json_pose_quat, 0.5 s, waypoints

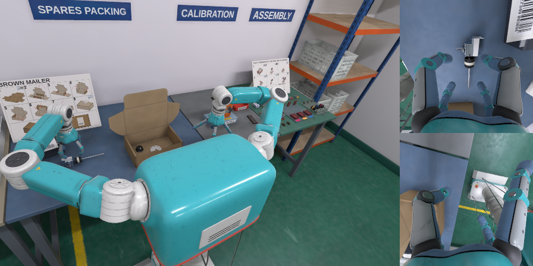R 311 -240 979, 5 -1 -100, -83 56 -5, 71, tips 0 -42 123, 95 0 110, 0 42 123, -97 0 108. L 547 364 876, 2 0 -100, 72 69 1, 70, tips 0 42 123, 41 0 123, 0 -41 123, -41 0 123. Base. Camera -345 338 1663, 62 -47 -63, -51 -85 14
{"right": {"position": [0.311, -0.240, 0.979], "rotation": [0.022, -0.471, 0.882, -0.015], "gripper": 0.071, "thumb": [0.000, -0.042, 0.123], "index": [0.095, 0.000, 0.110], "middle": [0.000, 0.042, 0.123], "ring": [-0.097, 0.000, 0.108]}, "left": {"position": [0.547, 0.364, 0.876], "rotation": [0.008, 0.394, 0.919, 0.002], "gripper": 0.070, "thumb": [0.000, 0.042, 0.123], "index": [0.041, 0.000, 0.123], "middle": [0.000, -0.041, 0.123], "ring": [-0.041, 0.000, 0.123]}, "base": [0.000, 0.000, 0.000]}

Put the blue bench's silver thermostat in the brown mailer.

{"right": {"index": [0.096, 0.000, 0.108], "middle": [0.000, 0.042, 0.122]}, "left": {"position": [0.553, 0.390, 0.874], "rotation": [0.005, 0.397, 0.918, 0.002], "index": [0.042, 0.000, 0.123], "middle": [0.000, -0.042, 0.123], "ring": [-0.042, 0.000, 0.124]}}
